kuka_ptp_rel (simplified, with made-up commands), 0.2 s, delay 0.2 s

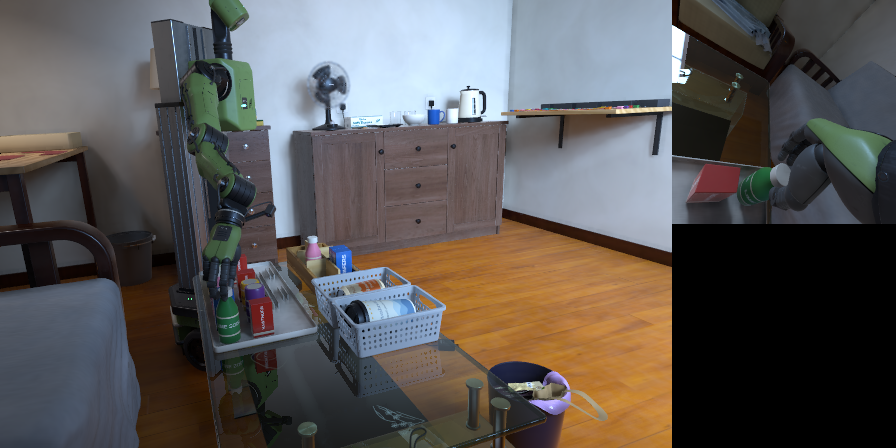R joints 37 42 27 -53 51, 464 -678 544, -11 -3 -99, 24 -97 0, 39, tips 15 21 124, 24 74 125, 6 76 125, -10 40 65. Torso joints 477. Base. Camera 1033 -1430 903, -37 90 -24, 93 37 -4

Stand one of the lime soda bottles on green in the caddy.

PTP_REL {A1 -0.07, A2 0.02, A3 0.11, A4 -0.06, A5 0.03}
GRIP(36.0)
SET_thumb({thumb_x -0.1, thumb_y 4.3, thumb_z 0.9})
SET_index({index_x 0.0, index_y -4.9, index_z 0.9})
SET_middle({middle_x 0.0, middle_y -4.1, middle_z -0.3})
